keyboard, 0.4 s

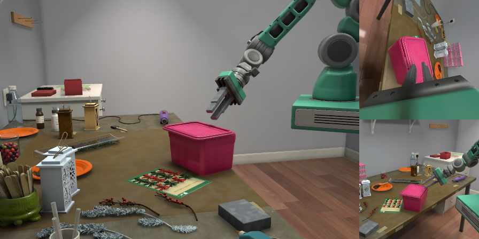R 105 198 1117, -55 58 -60, -51 -80 -31, 19. Camera 1109, 0 19 98, 100 1 0

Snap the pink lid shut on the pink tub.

> a37 f18 s36 i14 e13 l10 x18
